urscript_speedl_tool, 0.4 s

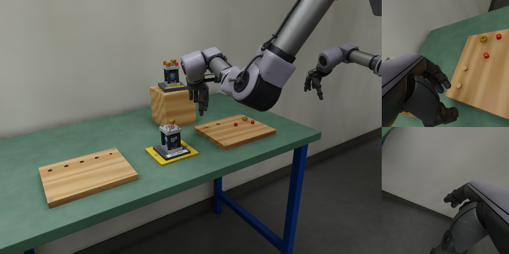R 570 420 1343, 20 97 10, -17 -7 98, 96, tips 15 -12 123, 26 105 124, 5 106 125, -16 106 122, -40 102 103. L 34 390 1069, -1 100 1, -19 1 -98, 36, tips 15 -22 124, 23 -72 126, 5 -72 125, -11 -40 66, -27 -38 60. Base. Camera 1365, -1 40 92, 100 3 0

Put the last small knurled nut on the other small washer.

speedl(in_tool([0.000, 0.000, 0.000, 0.00, 0.00, 0.00]), a=5) # right
rq_move(0) # right
set_thumb([0.000, 0.000, 0.000]) # right
set_index([0.000, 0.000, 0.000]) # right
set_middle([0.000, 0.000, 0.000]) # right
set_ring([0.000, 0.000, 0.000]) # right
set_little([0.000, 0.000, 0.000]) # right
speedl(in_tool([0.164, -0.173, 0.045, 0.00, 0.01, 0.34]), a=5) # left
rq_move(161) # left
set_thumb([0.000, 0.000, 0.000]) # left
set_index([0.000, 0.000, 0.000]) # left
set_middle([0.000, 0.000, 0.000]) # left
set_ring([0.000, 0.000, 0.000]) # left
set_little([0.000, 0.000, 0.000]) # left
set_base([0.000, 0.000, 0.000])
